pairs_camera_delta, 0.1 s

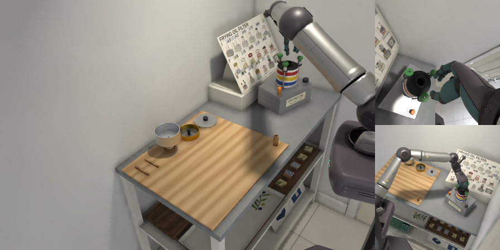R 478 -339 1439, 8 81 58, 88 -34 34, 34, tips 15 22 125, 24 71 125, 7 71 126, -10 40 66, -22 39 60. Base. Camera 1769, -8 -81 -59

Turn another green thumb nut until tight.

position x=+18 y=-4 z=+11 rotation rx=-0.5 ry=-9.3 rz=-6.8 grip=+1 thumb thumb_x=+0 thumb_y=+0 thumb_z=+0 index index_x=+0 index_y=-1 index_z=+0 middle middle_x=+0 middle_y=+0 middle_z=+0 ring ring_x=+0 ring_y=+0 ring_z=-1 little little_x=+0 little_y=+0 little_z=+0 | base forward=+0 left=+0 turn_left=+0.0
